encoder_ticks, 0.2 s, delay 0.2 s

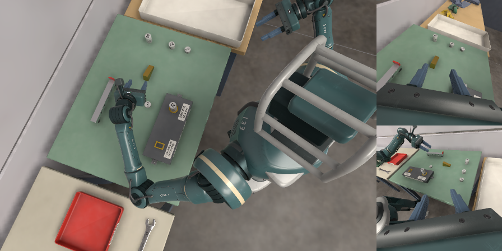R joints 2 47 39 127 -72 98 -29, 340 -297 293, 39 74 -55, 89 -46 1, 54. L joints 31 45 -22 107 -106 62 -20, 541 187 183, 53 -63 -57, -76 -65 0, 54. Torso joints 456. Base. Camera 115 280 1027, 18 -15 -97, -66 -75 0
2072,2586,2496,3498,1228,3162,1723,54,2402,2559,1796,3262,841,2757,1821,54,456,0,0,2048

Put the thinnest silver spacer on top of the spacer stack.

2070,2585,2499,3498,1229,3164,1722,54,2402,2559,1796,3266,839,2757,1823,54,456,21,18,2031
